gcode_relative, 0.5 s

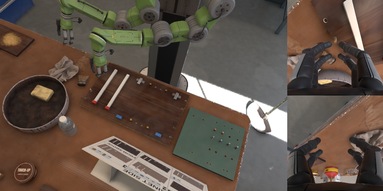R 216 -595 95, 24 -24 -94, 68 73 -1, 72, tips 18 -44 146, 18 44 146, -18 44 146, -18 -44 146. L 362 -320 64, 13 -12 -98, 61 79 -2, 15, tips 18 16 146, 18 -16 146, -18 -16 146, -18 16 147. Base. Camera 983 112 1064, -48 -12 -87, -30 95 3

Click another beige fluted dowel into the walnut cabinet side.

T1 G91 G1 X0.0 Y0.0 Z0.0 A0.0 B0.0 C0.0 S72.7
T2 G91 G1 X0.0 Y0.0 Z0.0 A0.0 B0.0 C0.0 S0.0
T2 M100 (thumb) 0.0 -9.4 0.0
T2 M100 (index) 0.0 8.3 0.3
T2 M100 (middle) 0.0 7.5 -0.4
T2 M100 (ring) 0.0 -8.6 -0.1
